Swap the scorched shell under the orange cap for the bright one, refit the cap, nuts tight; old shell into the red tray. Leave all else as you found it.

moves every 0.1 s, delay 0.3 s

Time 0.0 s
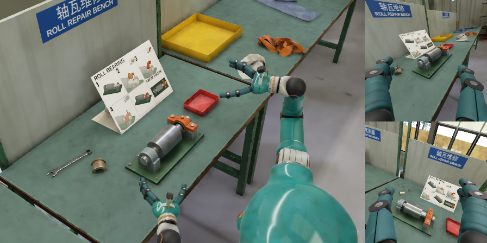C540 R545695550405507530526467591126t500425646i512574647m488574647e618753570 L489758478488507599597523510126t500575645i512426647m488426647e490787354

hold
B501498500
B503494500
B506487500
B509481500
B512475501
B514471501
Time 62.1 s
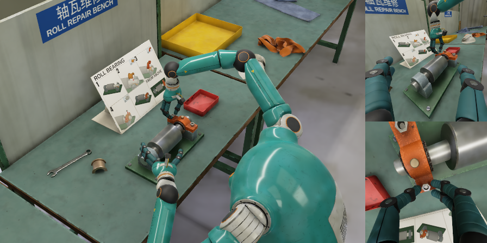C540 R494780604500600500417500445019t500481645i512517646m488518646e566703596 L486758522487507599597523511126t500575645i512426647m488426647e487787398

Rt500504500i500496500m500496500
hold
Rt500504500i500496500m500495500
Rt500499500i500495500m500495500
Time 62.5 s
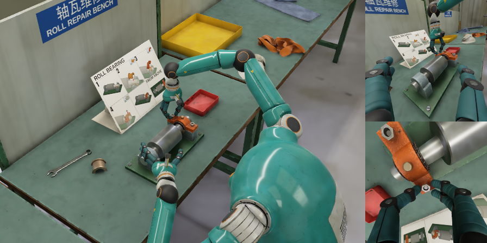C540 R494780604500600500412500452018t500482645i512517646m488517646e565703596 L486758522487507599597523511126t500575645i512426647m488426647e487787398

Rm500495500
Ri500495500m500495500
Ri500495500m500501500
R501500500500499500500t500501500i500499500m500499500
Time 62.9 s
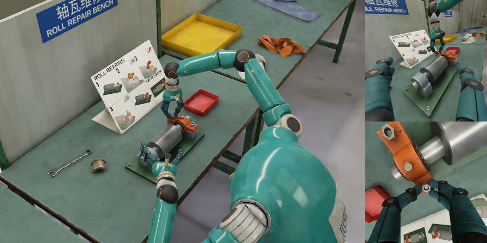C540 R494780604500600500412500452012t500483646i512512647m488512647e565703596 L486758522487507599597523511126t500575645i512426647m488426647e487787398

R501501500500492500500t500505499i500498499m500497499
R501500500500482500500t500507498i500496498m500494498
R500500500500465500500
R500500500500451500500t500506498i500495498m500494498e502507505
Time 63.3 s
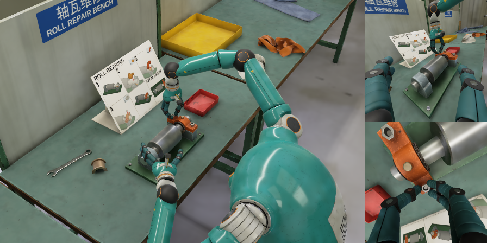C540 R494780604500600500415500448011t500483646i512510647m488511647e566703596 L486758522487507599597523511126t500575645i512426647m488426647e487787398

R500500500500445500500
R500500500500444500500t500507498i500495498m500494498
R500500500500443500500t500507497m500493497e501506504
R500500500500443500500t500508497i500494497m500492497
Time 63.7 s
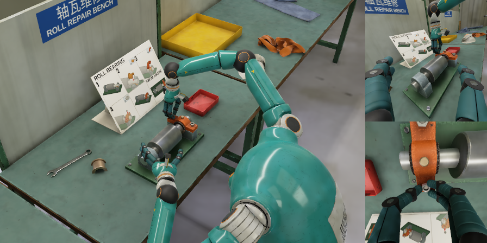C540 R494780604500600500464500407008t500484645i512509647m488510647e566705598 L486758522487507599597523511126t500575645i512426647m488426647e487787398

R500500500500443500500m500493497
R500500500500443500500e501505503
R500500500500443500500
R500500500500443500500
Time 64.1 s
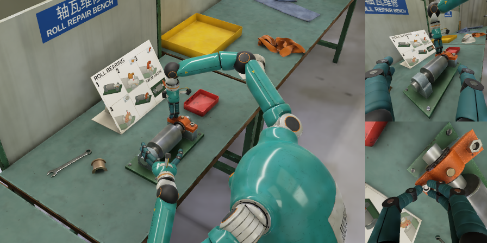C540 R494780604500600500546500411008t500485645i512509646m488510646e567707599 L486758522487507599597523511126t500575645i512426647m488426647e487787398

R500500500501443500500e501505503
R500500500501443500500
R500500501500443500500
R500500501500443500500e500506503
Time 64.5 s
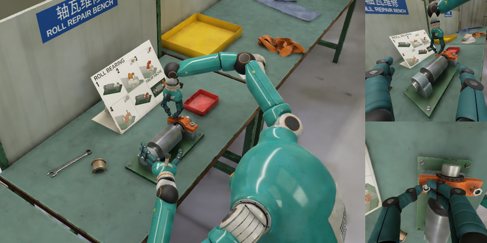C540 R494780604500600500597500475007t500485645i512509646m488509646e567709600 L486758522487507599597523511126t500575645i512426647m488426647e487787398

R500500501500443500500
R500500500500443500500
R500500500500443500500
R500500500500443500500e500504502
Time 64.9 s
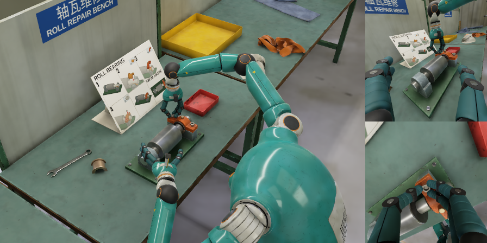C540 R494780604500600500582500557007t500485645i512509646m488509646e568711601 L486758522487507599597523511126t500575645i512426647m488426647e487787398

R500500500500443500500
R500500500500444500500
R500500500500443500500e500505502
R500500500500443500500
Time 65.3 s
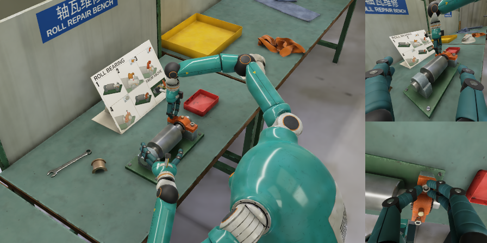C540 R494780604500600500512500599007t500485645i512509646m488509646e568712602 L486758522487507599597523511126t500575645i512426647m488426647e487787398

R500500500500443500500
R500500500501447500500e501504502
R500500500500467500500
R500500500500487500500
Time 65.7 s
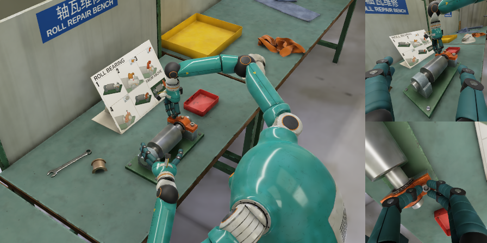C540 R494780604500600500433500575007t500485645i512509646m488509646e568714603 L486758522487507599597523511126t500575645i512426647m488426647e487787398

hold
hold
R500499500t500506498i500496499m500495499
R500498500500502500500t500502499i500499499m500498499
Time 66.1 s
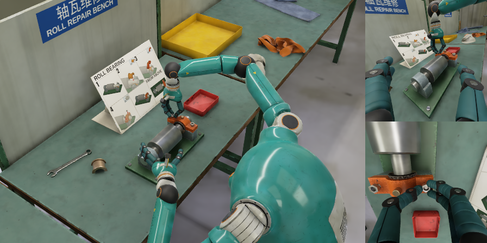C540 R494780604500600500414500551007t500485645i512509646m488509646e568715603 L486758522487507599597523511126t500575645i512426647m488426647e488787398

R500497500500508500500t500499500i500501500m500501500
R500496500500516500500t500498500i500502500m500502500
R500497500500533500500t500496500i500503500m500504500
R500499500500549500500t500497500i500504500
R500500500500556500500t500499500i500506500m500506500e498499499
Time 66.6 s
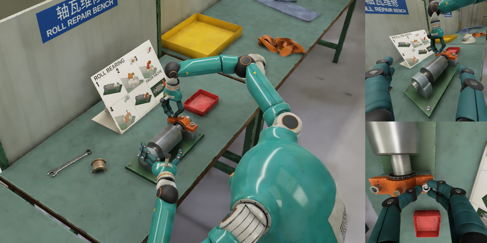C540 R494779604500600500419500558009t500484645i512510646m488510646e568714603 L486758522487507599597523511126t500575645i512426647m488426647e487787398

R500500500500557500500
R500501500500558500500
R500499500500557501500
R500500500500558500500e500498499
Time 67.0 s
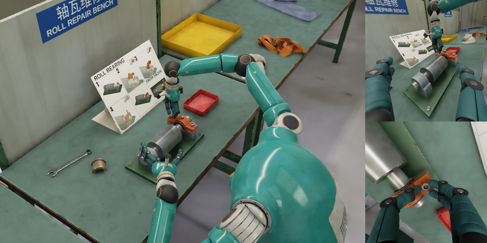C540 R494779604500600500477500597017t500481645i512515646m488515647e568713602 L486758522487507599597523511126t500575645i512426647m488426647e487787398

R500500500500558500500
R500500500500557500500
R500500499500557500500e500496498
R500500499500558500500
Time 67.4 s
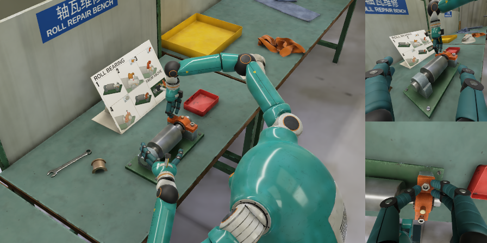C540 R494778604500600500559500581018t500481645i512517646m488517647e568711601 L486758522487507599597523511126t500575645i512426647m488426647e487787398

R500500500500558500500
R499500500500558500500e500497498
R500500500500557500500
R500500501500558500500
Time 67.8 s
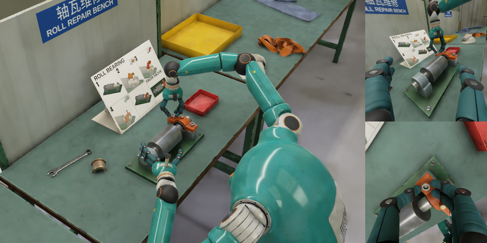C540 R494778604500600500600500508018t500481645i512517646m488517647e567709600 L486758522487507599597523511126t500575645i512426647m488426647e487787398

R500499500500558500500e501496498
R500501500500558500500
R500503500500555500500
R499503500500544500500e499498498
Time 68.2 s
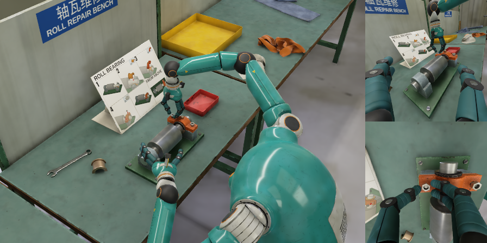C540 R494778604500600500571500430019t500481645i512517646m488517647e567707599 L486758522487507599597523511126t500575645i512426647m488426647e487787398

R500503500500531500500
R501502500500517500500
R500500500
hold
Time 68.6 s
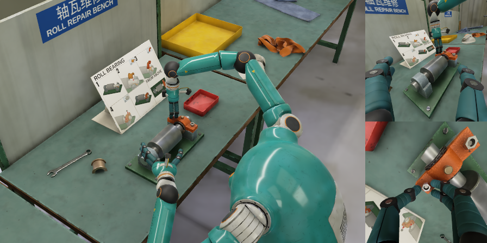C540 R494780604500600500507500400019t500481645i512517646m488517647e567706599 L486758522487507599597523511126t500575645i512426647m488426647e487787398

hold
R500500500500499500500t500504500i500497500m500496500
Ri500496500m500495500
Rt500504500m500495500
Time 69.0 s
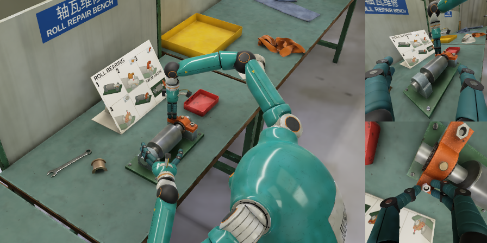C540 R494780604500600500497500400019t500481645i512517646m488517647e567706599 L486758522487507599597523511126t500575645i512426647m488426647e487787398

Rt500499500i500496500m500495500
Rt500499500i500496500m500495500
Ri500496501m500500499
Ri500496500m500501499
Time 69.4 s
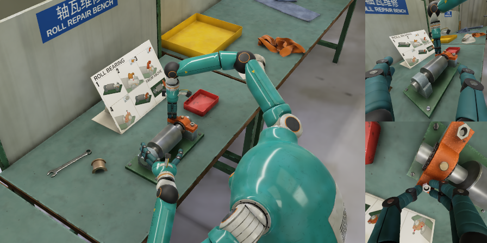C540 R494780604500600500498500400012t500483646i512512646m488512647e567706599 L486758522487507599597523511126t500575645i512426647m488426647e487787398

R500500500500499500500t500501499i500500499m500498499
R500500500500492500500t500505499i500498499m500494499
R500500500500482500500t500507498i500496498m500493499
R500500500500464500500
R500501500500449500500m500494498e501506504
R500501500500442500500t500506498
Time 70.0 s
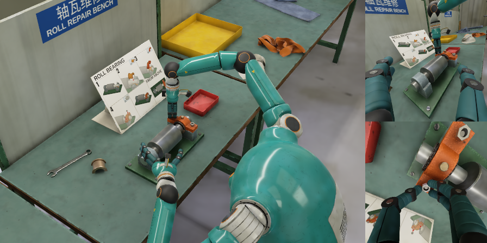C540 R494780604500600500507500400010t500484645i512511646m488511647e567706599 L486758522487507599597523511126t500575645i512426647m488426647e487787398

R500500500500440500500t500507497i500495498m500493497
R500500500501440500500t500508497e501506503
R500500500500440500500m500493497
R500500501500440500500i500494498
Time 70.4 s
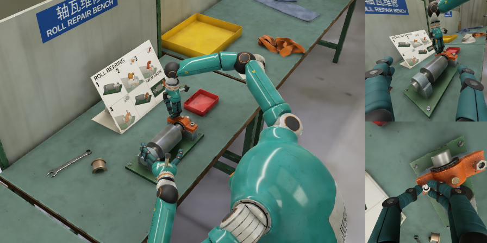C540 R494780604500600500573500432008t500484645i512510646m488510647e567708600 L486758522487507599597523511126t500575645i512426647m488426647e488787398

R500500501500440500500t500508497
R500500500500439500500e501505503
R500500501500440500500
R500501501500440500500
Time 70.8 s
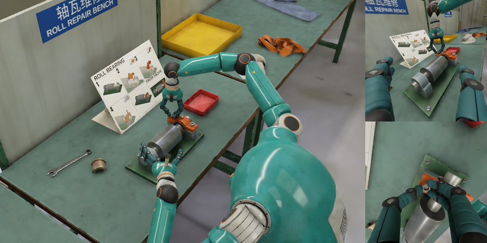C540 R494780604500600500599500514007t500485645i512510646m488509646e567710601 L486758522487507599597523511126t500575645i512426647m488426647e487787398

R500500500501440500500e501504502
R500500501500440500500
R500501501500439500500
R500500500500439500500e500504502
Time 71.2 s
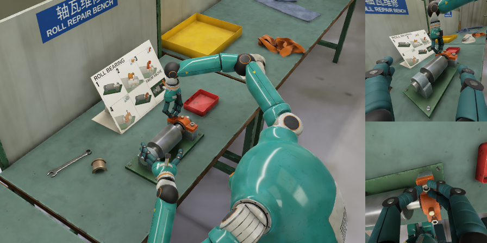C540 R494780604500600500551500586007t500485645i512509646m488509646e568712602 L486758522487507599597523511126t500575645i512426647m488426647e487787398

R500500500500440500500
R500501500500440500500
R500500500500444500500e500505502
R500500500500464500500
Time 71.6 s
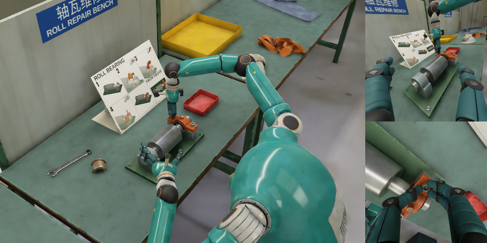C540 R494779604500600500464500593007t500485645i512509646m488509646e568713603 L486758522487507599597523511126t500575645i512426647m488426647e487787398

R500501500500487500500
hold
hold
Rt500504499i500498499m500497499
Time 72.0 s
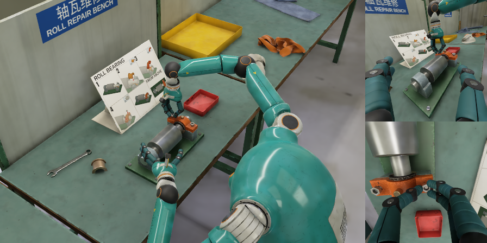C540 R494779604500600500415500553007t500485645i512509646m488509646e568715603 L486758522487507599597523511126t500575645i512426647m488426647e487787398

R500499500500499500500t500499500i500499500m500499500
R500490500t500498500i500501500m500502500
R500481500500500500500t500497500i500503500m500503500
R500478500500501500500t500496500i500506500m500507500
R500482500t500498500i500507500m500507500
